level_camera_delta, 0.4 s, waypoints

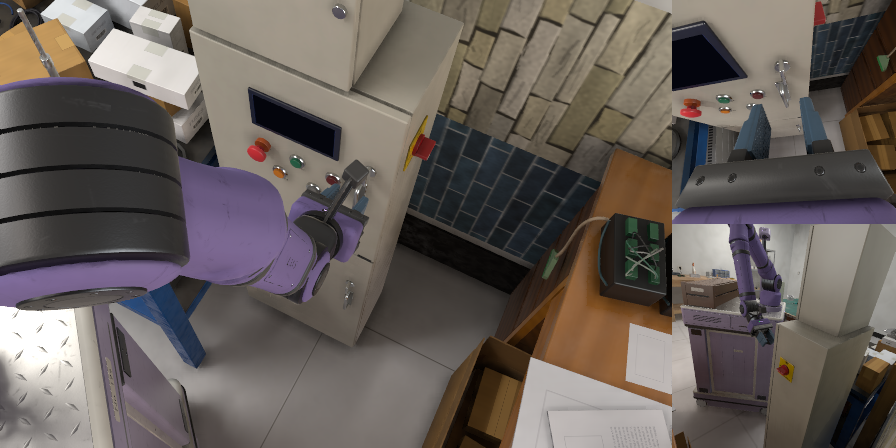R 49 765 435, 38 54 75, 89 0 -45, 35. Camera 1726, 4 88 47, 100 -5 0

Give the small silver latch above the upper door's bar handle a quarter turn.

R527528549500500500496
